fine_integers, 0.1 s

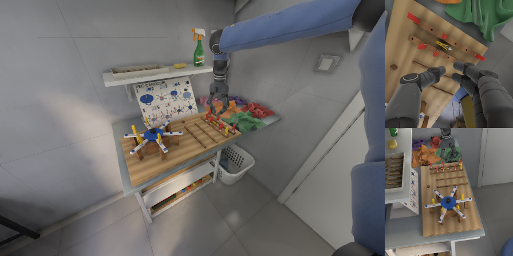R 797 -284 155, -3 -3 -100, -68 -73 4, 14, tips 0 -18 176, 15 19 177, -15 17 178. Base. Head -10 35. Camera 143 -20 516, 80 -14 -58, -17 -99 0
79722,-28358,15460,28903,-11430,-243,1357,0,-1807,17609,1517,1891,17742,-1517,1708,17790,0,0,0,-1715,6100

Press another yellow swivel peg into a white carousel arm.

79857,-28155,14612,26638,-15742,-283,839,0,-1407,17409,1517,1492,17642,-1517,1308,17590,-11,5,0,-1689,6110
